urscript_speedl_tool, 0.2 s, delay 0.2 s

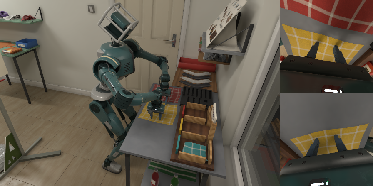R 128 847 1049, 5 99 15, -96 1 29, 50. L 191 848 1238, -5 99 -14, 96 1 -29, 48. Base. Camera 1629, 1 52 85, 100 -2 0

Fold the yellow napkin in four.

speedl(in_tool([-0.002, 0.000, 0.015, 0.00, 0.00, 0.00]), a=5) # right
rq_move(139) # right
speedl(in_tool([-0.002, -0.001, 0.019, 0.00, 0.00, 0.00]), a=5) # left
rq_move(143) # left
set_base([0.000, 0.000, 0.00])
